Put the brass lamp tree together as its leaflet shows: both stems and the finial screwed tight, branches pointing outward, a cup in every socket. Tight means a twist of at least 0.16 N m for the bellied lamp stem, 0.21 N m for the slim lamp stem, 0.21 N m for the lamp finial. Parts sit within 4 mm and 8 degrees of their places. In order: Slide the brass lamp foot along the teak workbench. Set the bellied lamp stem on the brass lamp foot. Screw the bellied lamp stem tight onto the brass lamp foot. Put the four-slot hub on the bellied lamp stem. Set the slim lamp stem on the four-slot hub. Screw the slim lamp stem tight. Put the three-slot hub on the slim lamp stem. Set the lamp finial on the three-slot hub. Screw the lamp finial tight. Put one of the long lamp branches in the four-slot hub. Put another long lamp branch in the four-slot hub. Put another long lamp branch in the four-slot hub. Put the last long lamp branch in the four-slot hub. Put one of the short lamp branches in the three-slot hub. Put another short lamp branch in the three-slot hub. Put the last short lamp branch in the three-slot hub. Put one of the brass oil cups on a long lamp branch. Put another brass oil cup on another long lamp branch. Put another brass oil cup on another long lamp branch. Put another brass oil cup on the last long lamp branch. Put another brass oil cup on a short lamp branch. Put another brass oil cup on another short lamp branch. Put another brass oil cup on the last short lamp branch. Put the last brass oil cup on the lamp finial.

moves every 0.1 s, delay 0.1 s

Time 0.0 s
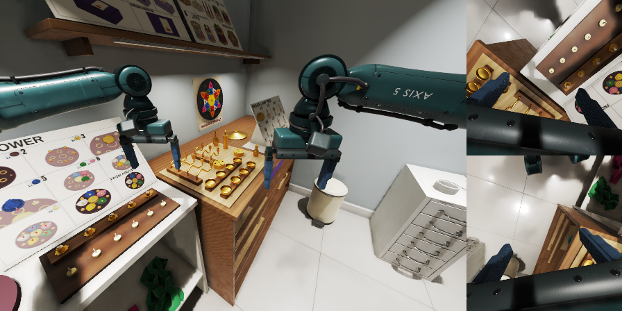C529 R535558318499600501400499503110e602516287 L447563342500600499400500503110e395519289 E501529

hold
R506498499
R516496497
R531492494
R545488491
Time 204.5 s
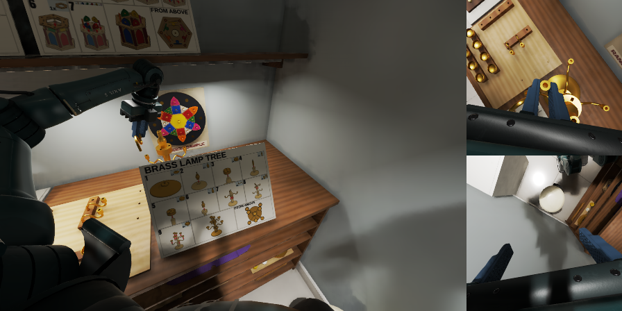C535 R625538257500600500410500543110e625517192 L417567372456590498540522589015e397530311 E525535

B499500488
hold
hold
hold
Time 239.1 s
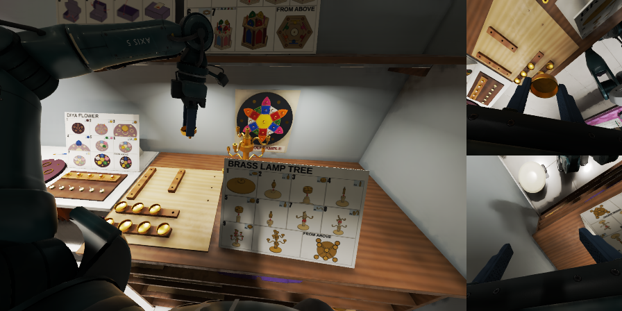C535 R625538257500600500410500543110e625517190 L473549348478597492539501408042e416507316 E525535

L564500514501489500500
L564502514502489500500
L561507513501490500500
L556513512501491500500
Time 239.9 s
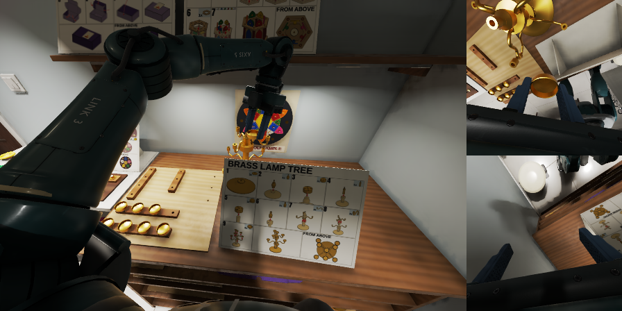C535 R625538257500600500410500543110e625517190 L518561357480597488563504422042e463508325 E525535

L524560507501496499500e523532508
L523559507500496499500e524536506
L519548505500497500500
L514535503501498500500
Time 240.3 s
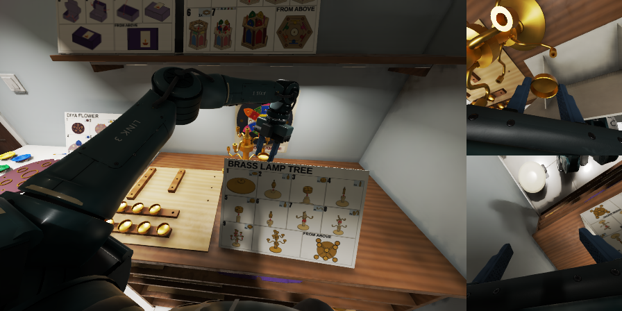C535 R625538257500600500410500543110e625516190 L528585360480597487568504426042e474521327 E525535

L507518502
L502507501
hold
hold
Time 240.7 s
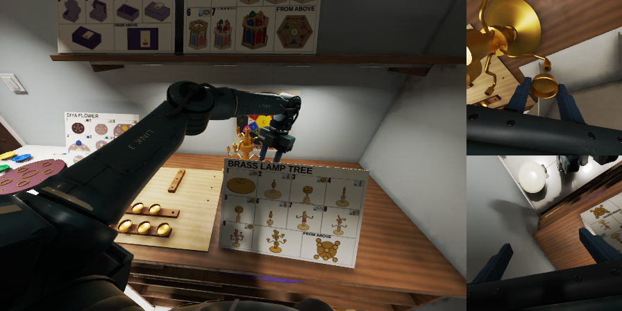C535 R625538257500600500410500543110e625517190 L531592360481597488568504427042e479527327 E525535

L502502502
L504504504
L504505504
L503505503
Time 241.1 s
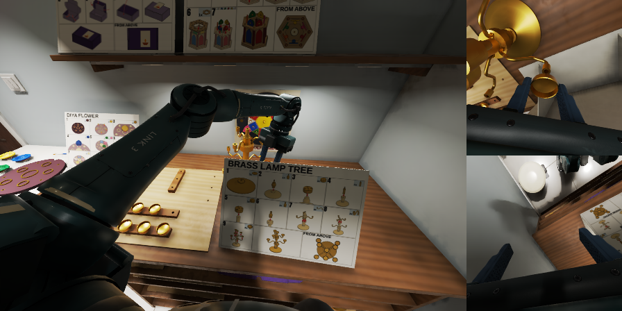C535 R625538257500600500410500543110e625517190 L532593361481597488568504427042e480528327 E525535

L501506502
L500505501
L500505500
L500505500
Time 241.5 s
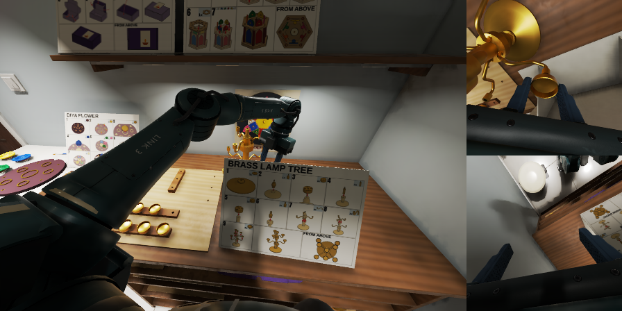C535 R625538257500600500410500543110e625517190 L533595362481597488568504427042e482530326 E525535

L500506500
L500505500
L500503500
hold
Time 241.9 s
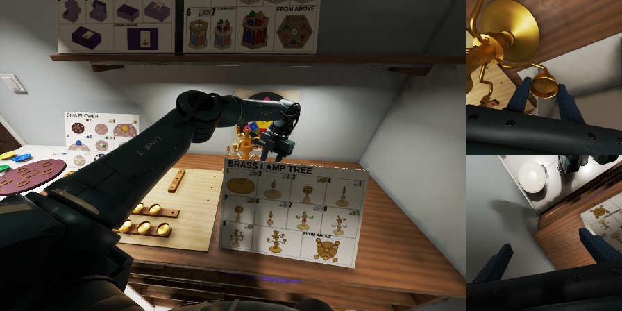C535 R625538257500600500410500543110e625517190 L533597362481597488568504427042e482531327 E525535

hold
L500500500
hold
L500502500
L500504500
L500504500
L500503500499500500513
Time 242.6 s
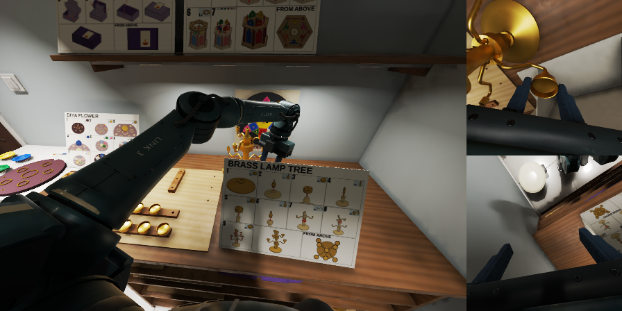C535 R625538257500600500410500543110e625517190 L533598362481597488568504427042e482532327 E525535

hold
hold
hold
hold
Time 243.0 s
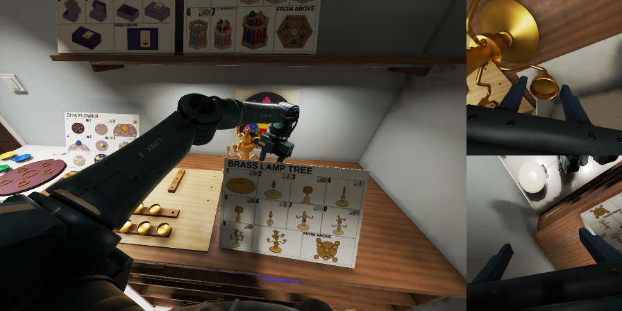C535 R625538257500600500410500543110e625517190 L533599362481597487568504427055e482532327 E525535

hold
L500489501501499500500
L498477501
L490464501501497499500
L481457500500494499500
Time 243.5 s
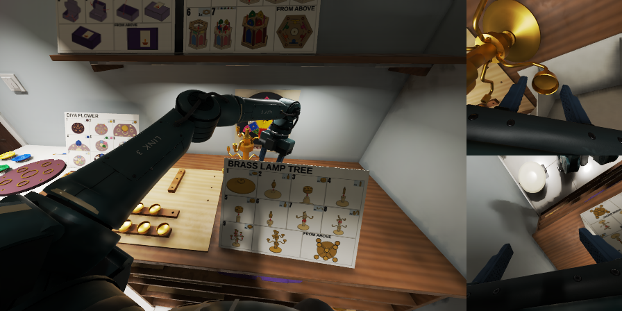C535 R625538257500600500410500543110e625517190 L532593362481597488569504428055e480527327 E525535

L472450501500492499500
L466450500501491500500
L459457500501489499500
L453467500501487499500
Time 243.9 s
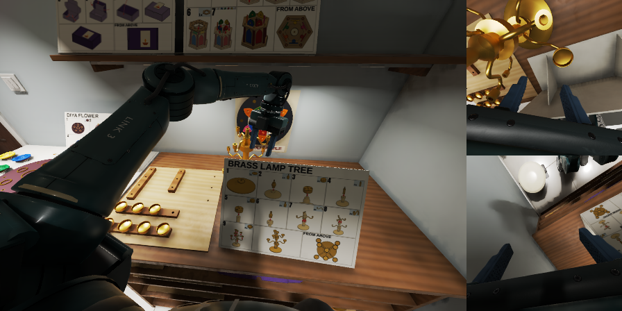C535 R625538257500600500410500543110e625517190 L522575363483598487576504435055e469518328 E525535

L445480501501485499500e444482497
L440491501501483499500e440488494
L437497500501482499500e438495491
L435500501500482499500e440502489
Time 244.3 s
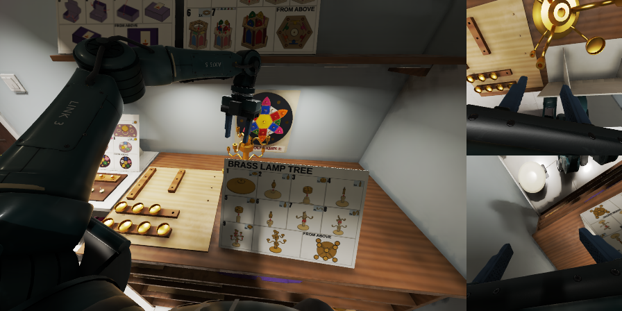C535 R625538257500600500410500543110e625517190 L500566363488598486588504453055e445510327 E525535

L438504501500483499500e445506487
L441511501500483499500
L450522501500486499500
L459535501500489499500
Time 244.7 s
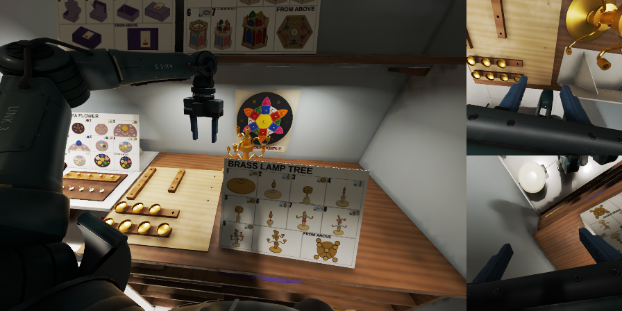C535 R625538257500600500410500543110e625517190 L471568364495599485598502480055e417515320 E525535

L468548501500491500500e473528495
L473557501500492500500e478531497
L476560502500493500500e482533498
L477559501500493500500
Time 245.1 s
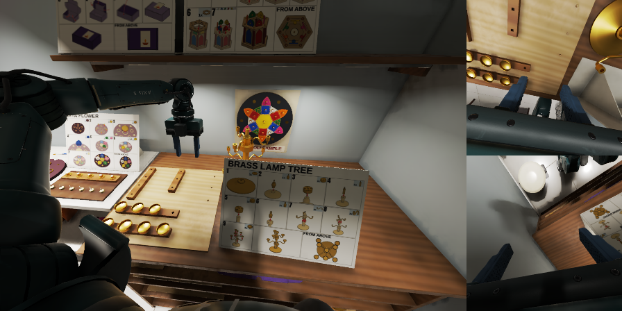C535 R625538257500600500410500543110e625517190 L459586364497599484600501491055e408523319 E525535

L482548501500495500500
L487534501500497500500
L493518500500498500500
L497507500
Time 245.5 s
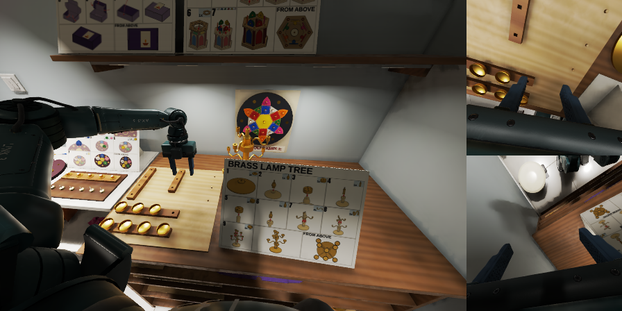C535 R625538257500600500410500543110e625517190 L451606364498599483600501499055e404533318 E525535

hold
hold
B499500501
B495501509
B488502524
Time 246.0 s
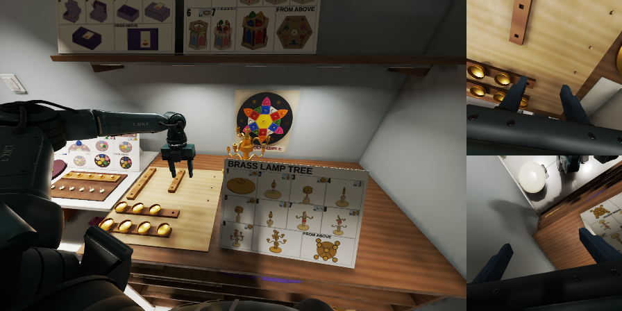C535 R625538257500600500410500543110e625517190 L450608364498599483600502500055e403533317 E525535

B480502542
B473502557
B468503566
B466503568
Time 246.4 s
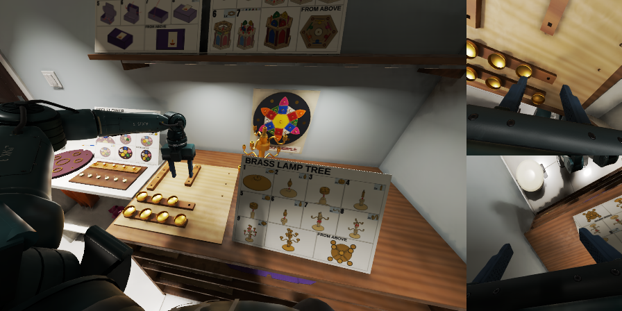C535 R625538257500600500410500543110e624517191 L450608364498599483600502500055e400533314 E525535

B468503565
B473502557
B479502545
L501500500500500500500 B487501528
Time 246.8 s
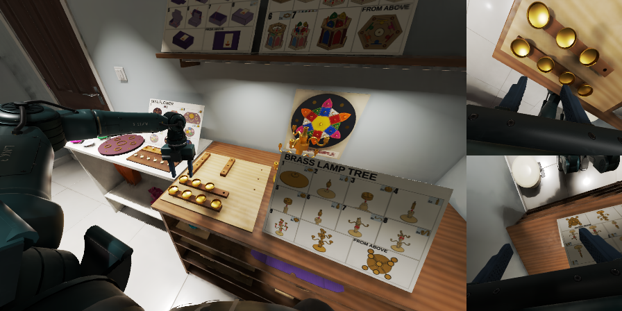C535 R625538257500600500410500543110e625517191 L451608364499599484600501500055e402533316 E525535

hold
hold
hold
hold
